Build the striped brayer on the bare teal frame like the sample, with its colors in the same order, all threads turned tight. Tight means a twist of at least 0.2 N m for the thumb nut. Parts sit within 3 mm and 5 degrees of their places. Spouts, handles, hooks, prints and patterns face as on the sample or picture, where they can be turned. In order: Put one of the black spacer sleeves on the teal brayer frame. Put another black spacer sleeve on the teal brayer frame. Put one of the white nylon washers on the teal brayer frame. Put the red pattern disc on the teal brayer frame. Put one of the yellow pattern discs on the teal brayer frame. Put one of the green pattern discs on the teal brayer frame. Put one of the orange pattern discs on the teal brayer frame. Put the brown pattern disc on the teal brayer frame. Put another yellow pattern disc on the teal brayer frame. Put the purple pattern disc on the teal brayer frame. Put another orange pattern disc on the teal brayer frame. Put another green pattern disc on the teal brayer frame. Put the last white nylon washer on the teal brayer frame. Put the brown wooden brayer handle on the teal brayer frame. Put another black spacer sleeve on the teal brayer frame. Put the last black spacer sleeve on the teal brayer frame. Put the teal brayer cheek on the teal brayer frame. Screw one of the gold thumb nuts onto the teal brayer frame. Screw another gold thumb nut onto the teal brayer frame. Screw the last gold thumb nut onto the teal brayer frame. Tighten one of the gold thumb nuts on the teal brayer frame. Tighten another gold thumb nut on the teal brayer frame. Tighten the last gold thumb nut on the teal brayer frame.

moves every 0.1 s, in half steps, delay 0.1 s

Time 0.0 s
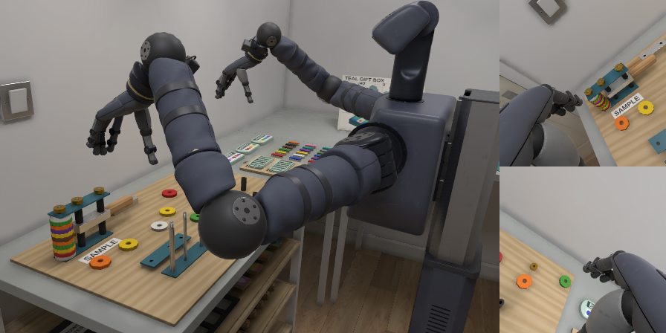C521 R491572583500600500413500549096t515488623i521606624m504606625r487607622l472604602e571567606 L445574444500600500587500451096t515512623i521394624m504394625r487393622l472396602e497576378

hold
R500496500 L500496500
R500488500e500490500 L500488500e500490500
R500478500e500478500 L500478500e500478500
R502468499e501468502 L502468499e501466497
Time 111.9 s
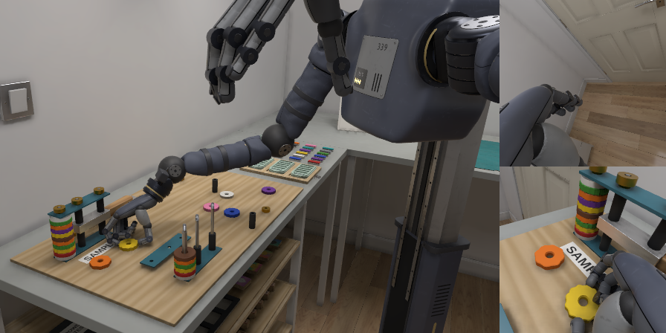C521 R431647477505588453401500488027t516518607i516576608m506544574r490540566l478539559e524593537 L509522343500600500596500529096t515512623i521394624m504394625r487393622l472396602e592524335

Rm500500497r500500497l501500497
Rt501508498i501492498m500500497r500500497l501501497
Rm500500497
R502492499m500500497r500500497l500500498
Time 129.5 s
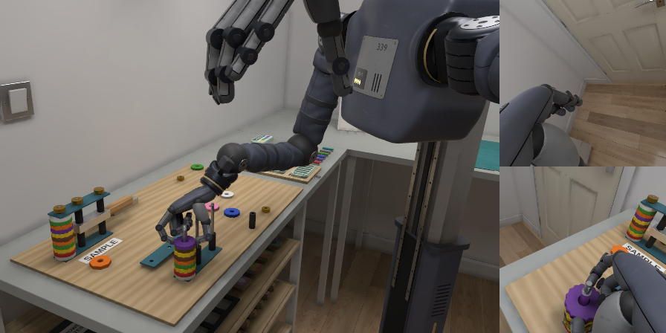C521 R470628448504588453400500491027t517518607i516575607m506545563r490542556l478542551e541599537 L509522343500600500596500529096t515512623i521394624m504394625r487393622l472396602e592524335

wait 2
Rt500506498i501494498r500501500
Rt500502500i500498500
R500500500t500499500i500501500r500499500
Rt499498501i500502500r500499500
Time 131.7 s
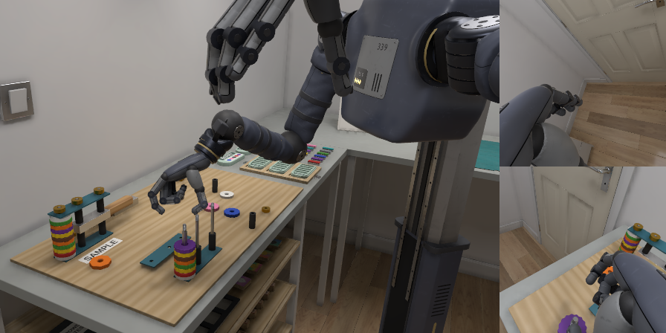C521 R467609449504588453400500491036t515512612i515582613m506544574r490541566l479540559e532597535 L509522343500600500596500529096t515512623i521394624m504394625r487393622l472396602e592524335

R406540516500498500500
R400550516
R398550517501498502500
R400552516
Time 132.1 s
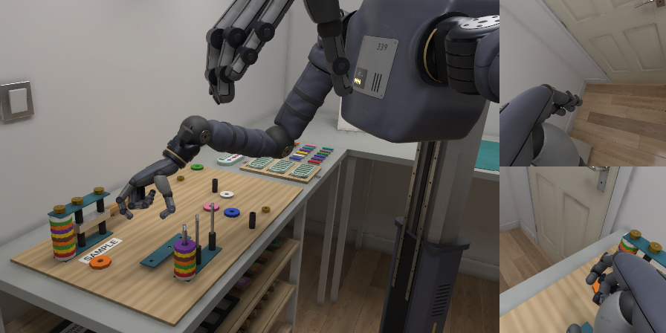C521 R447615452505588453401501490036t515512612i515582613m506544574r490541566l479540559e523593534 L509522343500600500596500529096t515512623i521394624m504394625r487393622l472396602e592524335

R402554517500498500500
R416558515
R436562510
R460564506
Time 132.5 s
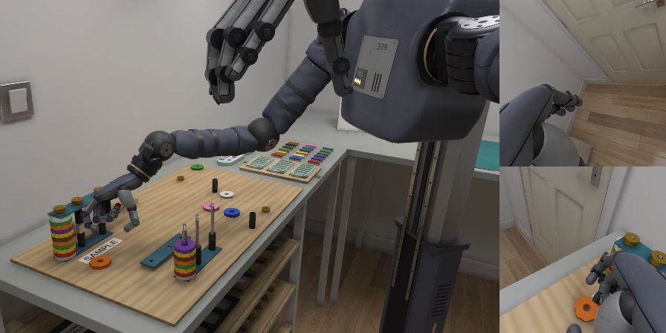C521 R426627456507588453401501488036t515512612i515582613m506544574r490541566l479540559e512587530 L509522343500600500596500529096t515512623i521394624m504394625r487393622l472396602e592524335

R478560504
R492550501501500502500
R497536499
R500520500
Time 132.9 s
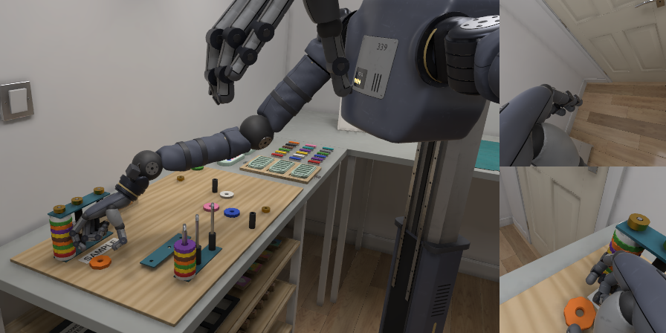C521 R420639457506588453401501488036t515512612i515582613m506544574r490541566l479540559e508584525 L509522343500600500596500529096t515512623i521394624m504394625r487393622l472396602e592524335

hold
hold
hold
R503512501t500499500i500500501
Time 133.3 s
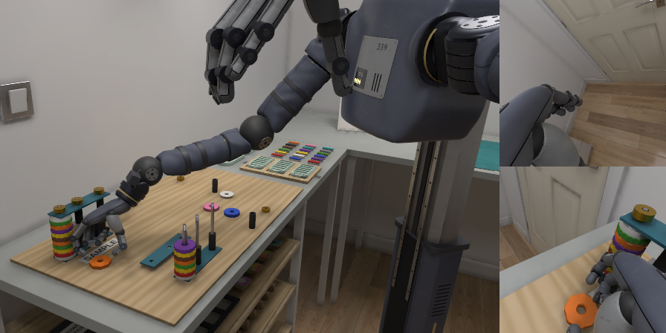C521 R420641457506588453401500488036t515512612i515582613m506544574r490541566l479540559e508584524 L509522343500600500596500529096t515512623i521394624m504394625r487393622l472396602e592524335

R503526501
R503530501
R502524499
hold
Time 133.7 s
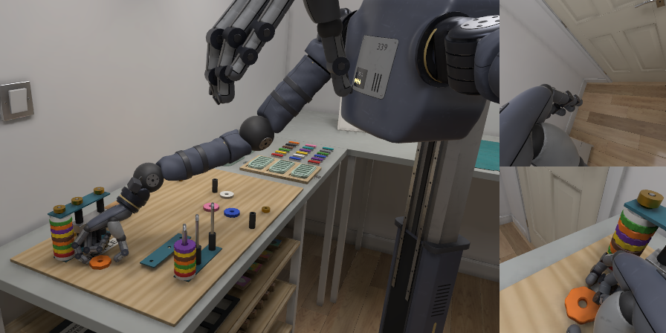C521 R421646457506588453401500488037t515511612i515582613m506544574r490541566l479540559e509584523 L509522343500600500596500529096t515512623i521394624m504394625r487393622l472396602e592524335

R501506502
hold
Rt500500501
Rt501505495i501496494
Rt501506495
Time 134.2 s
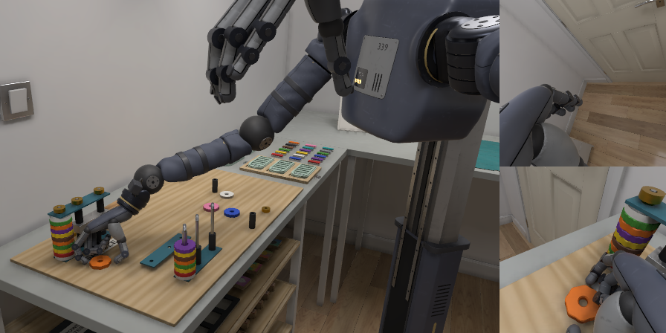C521 R421647457506588453401500488037t515511612i515582613m506544574r490541566l479540559e508584522 L509522343500600500596500529096t515512623i521394624m504394625r487393622l472396602e592524335

Ri501496496
R499498498t500504498i500496499
Rt500505499i500495500
Rt500502500i500499500
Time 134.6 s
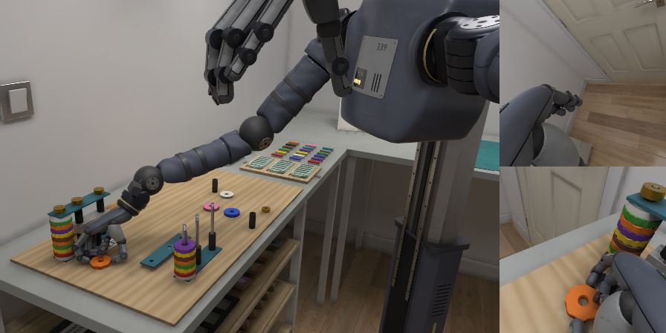C521 R421648457506588454401500488028t516517607i516577608m506544574r490541566l479540559e508584522 L509522343500600500596500529096t515512623i521394624m504394625r487393622l472396602e592524335

Rt500503499i500497499m500500499r500500499
Rt501506499i501494498m500500497r500500497l500500497
Rt501508498i502492497
Rm500500497r500500497
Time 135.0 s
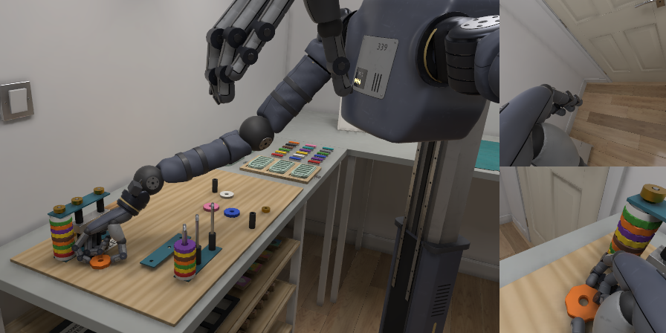C521 R421647457506588454401500488026t516519607i516576608m506544573r490541565l479540559e508584522 L509522343500600500596500529096t515512623i521394624m504394625r487393622l472396602e592524335

R501498502t500508498i501492498m500500497r500500497l501501498
R501484502m500500497l501501498
R502468499m500500497r500500497l500501498
R504452499m500500497l500500498
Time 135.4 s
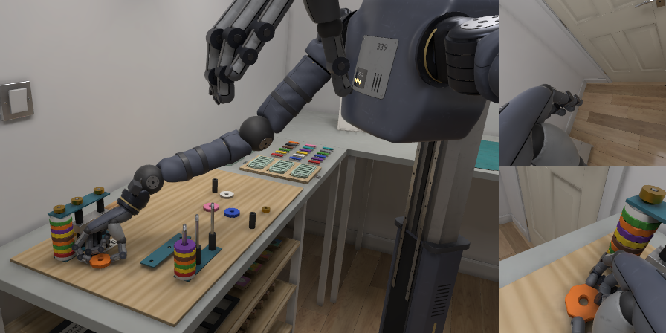C521 R421646457506588454401500488026t516519607i517575607m506544569r490541561l479540555e509584523 L509522343500600500596500529096t515512623i521394624m504394625r487393622l472396602e592524335

R510440499500498500500t501508498m500500497r500501497l500500498
R523432498e508508535
R539430495500496500500m500500497r499501498l500501498
R558436490500494500500
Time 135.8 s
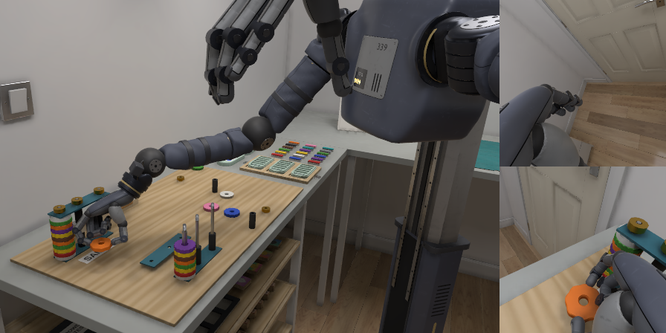C521 R423634456506588454401500488026t517519607i516575607m506544565r490541558l479541553e510586528 L509522343500600500596500529096t515512623i521394624m504394625r487393622l472396602e592524335

R574444487500492500500
R585452487499490498500m500501499r500501499
R590454485499490498500
R592456485499490498500
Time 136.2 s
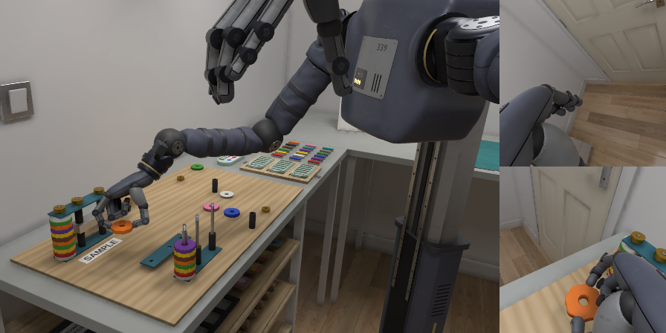C521 R438622454508589454402500482026t517519607i516575607m506544563r490542557l478542551e517590535 L509522343500600500596500529096t515512623i521394624m504394625r487393622l472396602e592524335

R594458484500490500500
R592458485500490500500
R586462485499490498500
R570472488499490498500
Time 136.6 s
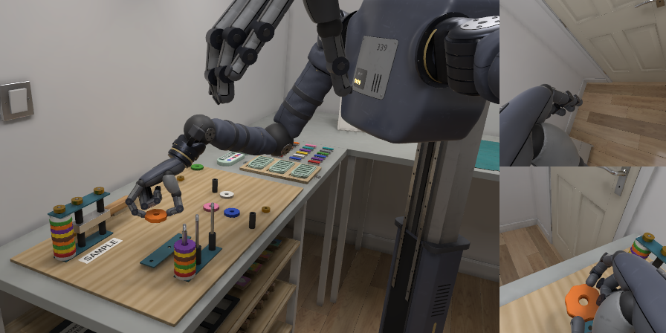C521 R457613451511589455403499476026t517519607i516575607m506545563r490542556l478542551e525593539 L509522343500600500596500529096t515512623i521394624m504394625r487393622l472396602e592524335

R554488490
R534506494500496500500
R522518496
R510522499
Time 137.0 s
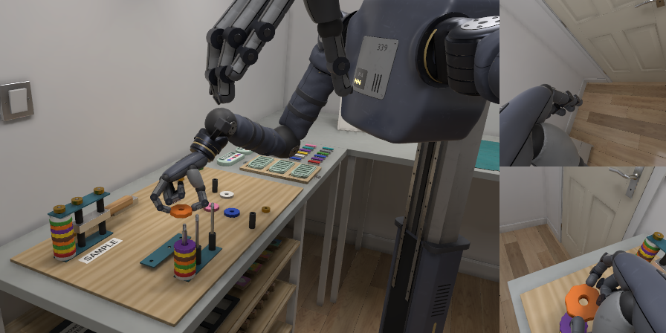C521 R470610448513588455404500472026t517519607i516575607m506545563r490542556l478542551e529595540 L509522343500600500596500529096t515512623i521394624m504394625r487393622l472396602e592524335

R504524499499498498500
R500516500
hold
hold
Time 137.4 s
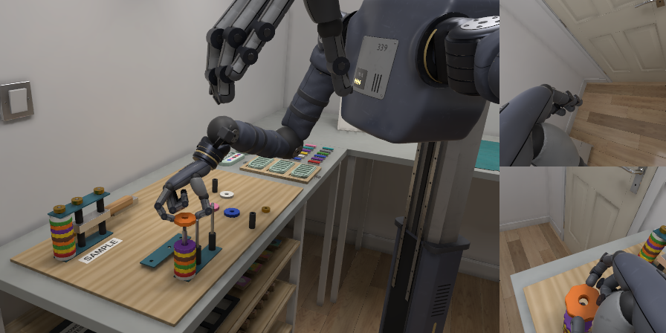C521 R471614448514588455404500471026t517519607i516575607m506545563r490542556l478542551e531596541 L509522343500600500596500529096t515512623i521394624m504394625r487393622l472396602e592524335

hold
R500500500
R498502501
R497506499
R498508501
R500510500
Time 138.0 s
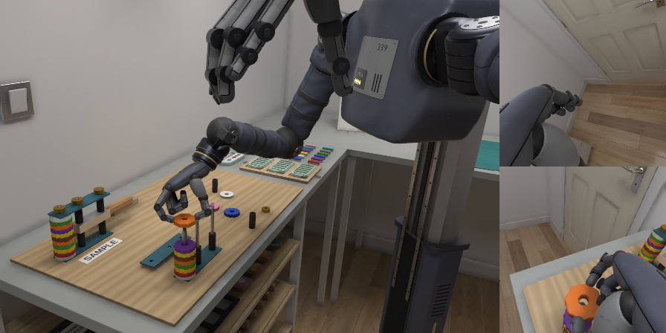C521 R471615448514588455404500471026t517519607i516575607m506545563r490542556l478542551e531596541 L509522343500600500596500529096t515512623i521394624m504394625r487393622l472396602e592524335

R500514500
R502520499
R503528501
R500536500
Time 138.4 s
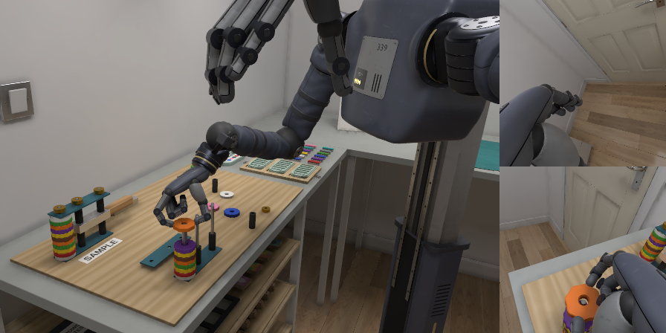C521 R470618448514588455404500471026t517519607i516575607m506545563r490542556l478542551e532596541 L509522343500600500596500529096t515512623i521394624m504394625r487393622l472396602e592524335

R500540500
R500534500
R500526500
hold
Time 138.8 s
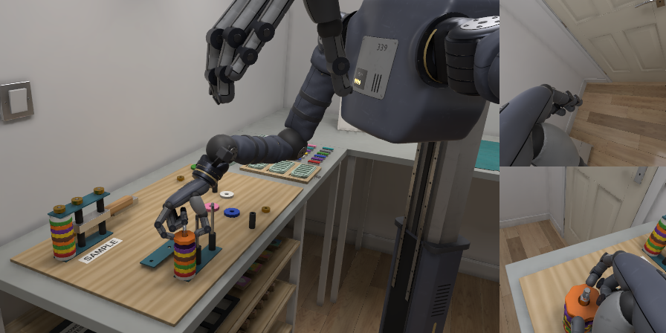C521 R471625448514588455404500471026t517519607i516575607m506545563r490542556l478542551e534597541 L509522343500600500596500529096t515512623i521394624m504394625r487393622l472396602e592524335

R501504502
hold
hold
Rt500506499i501494499
R500500500t500502500i500498500
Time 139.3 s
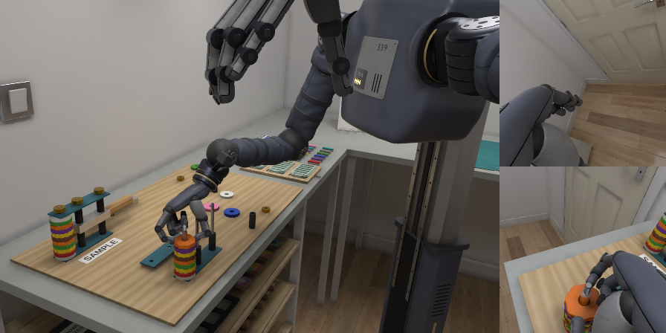C521 R471627448514588455404500471026t517519607i516575607m506545563r490542556l478542551e535597541 L509522343500600500596500529096t515512623i521394624m504394625r487393622l472396602e592524335

Rt500499500i500501500
Rt500498500i500502499
Rt499497502i499503501
Rt499496503i499504504
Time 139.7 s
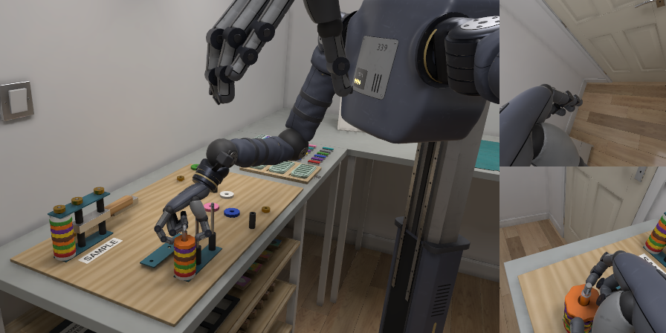C521 R471627448514588455404500471028t517518607i516577607m506545563r490542556l478542551e535597541 L509522343500600500596500529096t515512623i521394624m504394625r487393622l472396602e592524335

Rt498495504i499504505m500499505r500499502l500499501
Rt498495503m500499506r500498506l500498505
Rt498496503m500500506r500500505l500499504
Rm500500506r500499503
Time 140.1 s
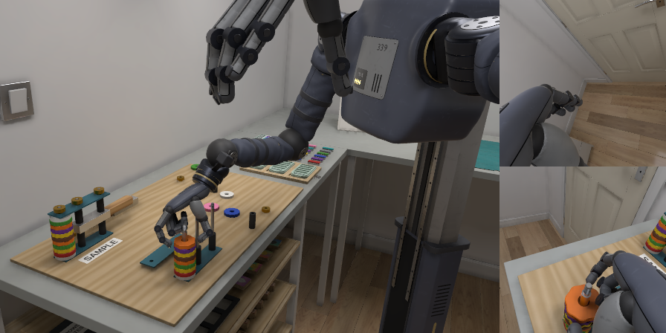C521 R471627448514588455404500471036t515512611i515582612m506544567r490541559l478540553e535597541 L509522343500600500596500529096t515512623i521394624m504394625r487393622l472396602e592524335

R500496500t499499502m500500505r500500502l500500502e496496506
R501482502t500500501m500499504r500500502
R499464503r500500502
R498448507500502500500t501502499m500500501r500500502l501500502
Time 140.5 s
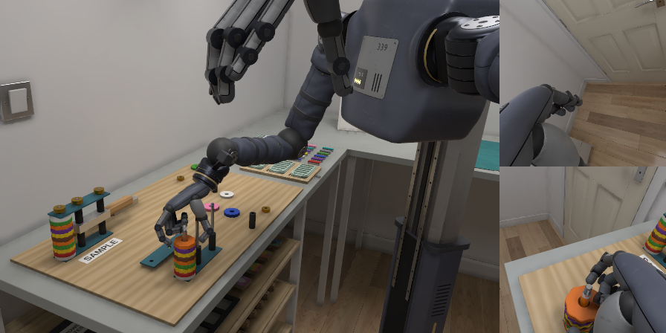C521 R471625448514588455404500471038t514509614i515582612m506544573r490541563l478540557e534596542 L509522343500600500596500529096t515512623i521394624m504394625r487393622l472396602e592524335

R499440515500504500500t501502498r500500502
R498442530500506500500r500500502
R497450546500508500500l500499501
R495466565500512500500
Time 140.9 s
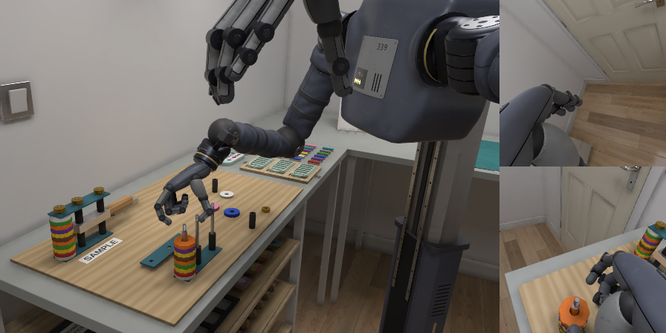C521 R470614452513588455404500473036t515512612i515582612m506544574r490541565l479540559e532595544 L509522343500600500596500529096t515512623i521394624m504394625r487393622l472396602e592524335

R495486582500516500500
R494506598500520500500
R493516606500522500500
R492522611500524500500
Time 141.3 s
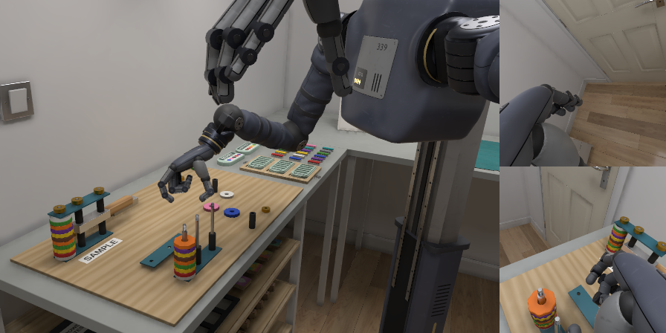C521 R469610468507588454401500485036t515512612i515582612m506544574r490541566l478539559e538594555 L509522343500600500596500529096t515512623i521394624m504394625r487393622l472396602e592524335

R492524611500524500500
R490526611500522500500e552470569
R490524611500522500500e548466564
R490524611500524500500
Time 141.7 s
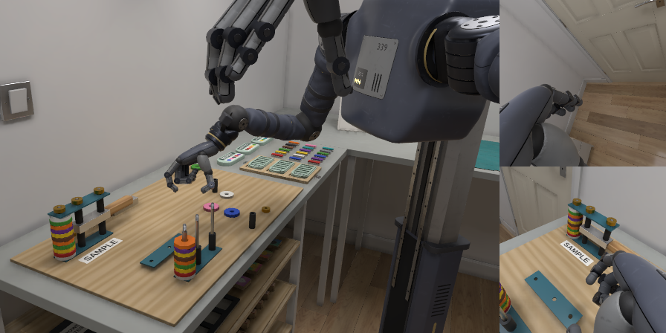C521 R467615492499588453400500502036t515512612i515582612m506544574r490541566l478539559e550589570 L509522343500600500596500529096t515512623i521394624m504394625r487393622l472396602e592524335

R492524611500524500500
R492524611502524499500
R492524611502524499500
R492524611500524500500
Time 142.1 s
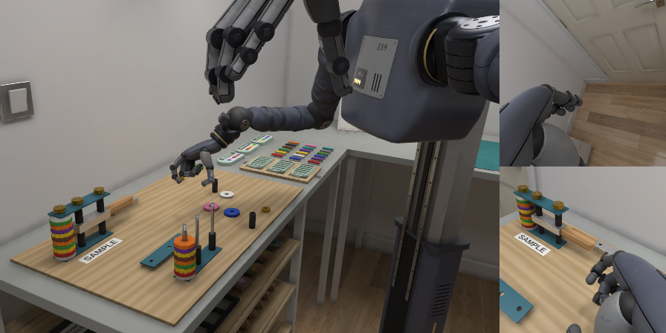C521 R466619513492588453401500517036t515512612i515582612m506544574r490541566l478539559e560582580 L509522343500600500596500529096t515512623i521394624m504394625r487393622l472396602e592524335

R492526611500522500500
R490526611500522500500
R490524611500524500500e526478519
R492524611502524499500e521480516
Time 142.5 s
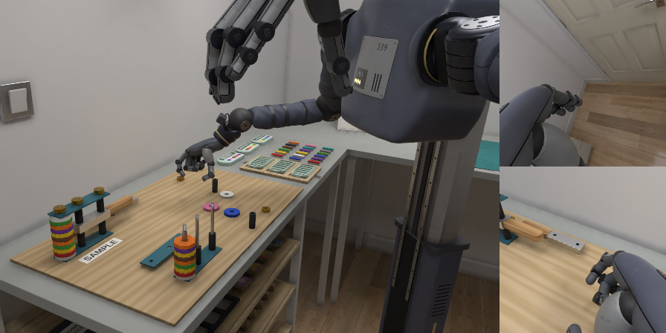C521 R463625540484588455406500535036t515512612i515582612m506544574r490541566l478539559e568577585 L509522343500600500596500529096t515512623i521394624m504394625r487393622l472396602e592524335

R492524611502524499500e517484511
R492524611500524500500e511488507
R492524611500524500500e506490506
R492524609503524501500e500492506
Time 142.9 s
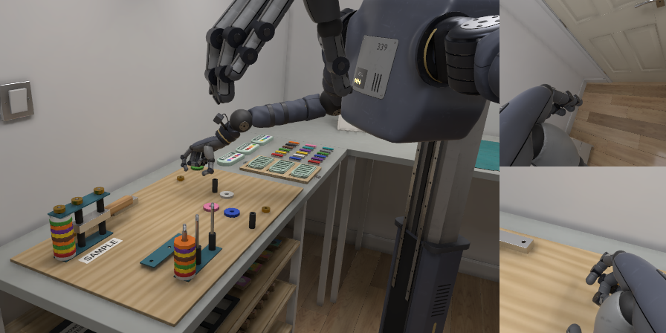C521 R462630563476588459414501551036t515512612i515582612m506544574r490541566l478539559e572572588 L509522343500600500596500529096t515512623i521394624m504394625r487393622l472396602e592524335

R490524610502524499500e494494506
R490524610500524500500
R490524610500522500500
R494524608502522499500
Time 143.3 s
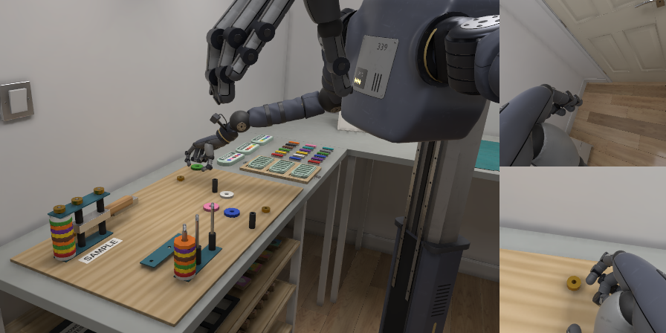C521 R460635587470588464424501565036t515512612i515582612m506544574r490541566l478539559e570571589 L509522343500600500596500529096t515512623i521394624m504394625r487393622l472396602e592524335

R492522603502522499500
R493518589500520500500
R494516574501516502500
R495512553503512501500
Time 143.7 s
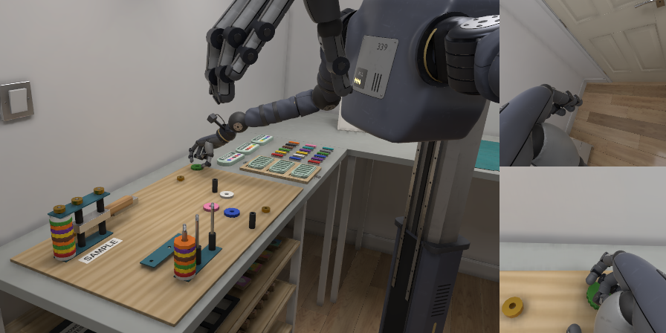C521 R458640609465588469435501576036t515512612i515582612m506544574r490541566l478539559e565569591 L509522343500600500596500529096t515512623i521394624m504394625r487393622l472396602e592524335

R497508535502508499500
R498502518
R500500506500502500500
hold
